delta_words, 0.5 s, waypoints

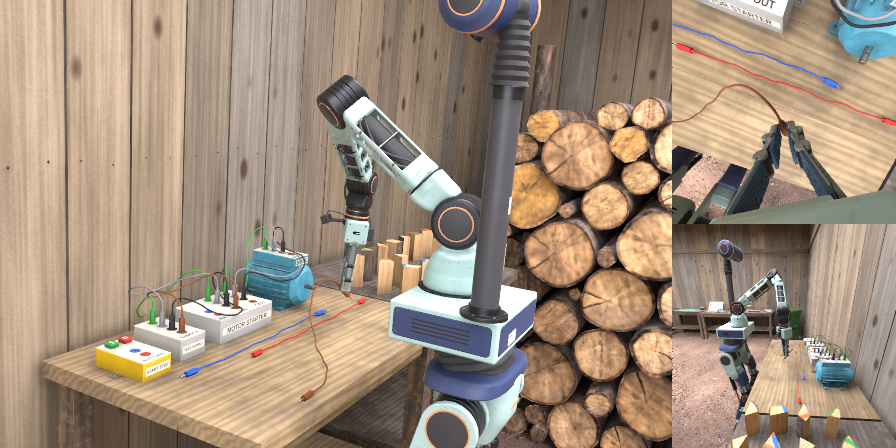R 60 508 1791, -9 100 0, -8 -1 100, 13. Base. Camera 646, 1 19 98, 100 -6 0

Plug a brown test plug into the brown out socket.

R left 108 up 16 near 14 tipaway 4 cw 27 tipleft 22 close 6 B500500500
